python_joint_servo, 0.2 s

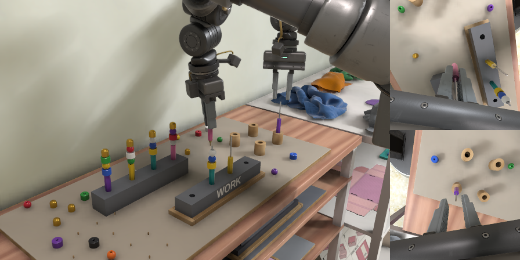R joints 114 16 -115 111 -58 19 -114, 464 -90 160, -7 12 -99, 87 49 -1, 25. L joints 117 26 -124 108 -55 20 51, 504 180 150, -5 -13 -99, -86 51 -2, 10. Torso joints 698. Base. Camera -70 906 521, 60 -70 -39, -76 -65 0
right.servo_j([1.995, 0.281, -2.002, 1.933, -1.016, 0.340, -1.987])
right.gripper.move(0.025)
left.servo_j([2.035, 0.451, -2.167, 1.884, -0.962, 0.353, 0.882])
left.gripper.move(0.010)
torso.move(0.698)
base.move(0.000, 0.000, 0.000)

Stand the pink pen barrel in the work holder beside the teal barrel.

right.servo_j([1.994, 0.280, -2.004, 1.931, -1.016, 0.339, -1.988])
left.servo_j([2.065, 0.591, -2.183, 1.978, -1.006, 0.334, 0.817])
left.gripper.move(0.008)
torso.move(0.699)
